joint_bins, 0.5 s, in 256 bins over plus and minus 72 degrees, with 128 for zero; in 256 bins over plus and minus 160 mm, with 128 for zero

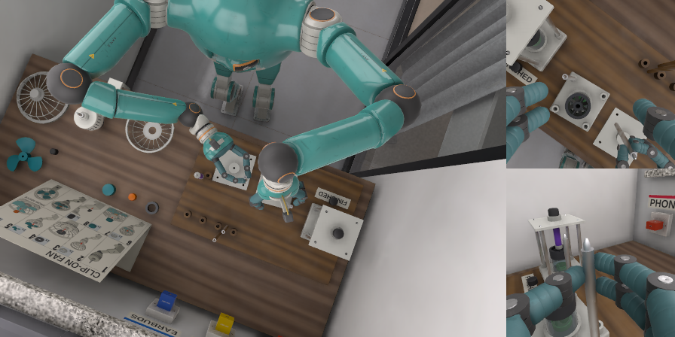R joints 135 51 -113 130 -22 -54 -140, 505 105 198, 61 79 -7, 79 -61 0, 5, tips 0 -12 145, 12 9 147, -12 10 147. L joints 147 69 -85 92 -79 101 -13, 554 205 315, 31 14 -94, 40 -91 0, 71, tips 0 45 146, 12 -44 147, -12 -43 146. Torso joints 370. Base. Camera 542 138 1086, -7 -1 -100, -20 98 0

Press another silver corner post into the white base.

131 94 139 120 150 107 121 0 128 128 128 128 128 128 128 128 128 128 128 128 128 128 128 128 145 128 128 128 128 128 128 128 128 128 128 128 128 128
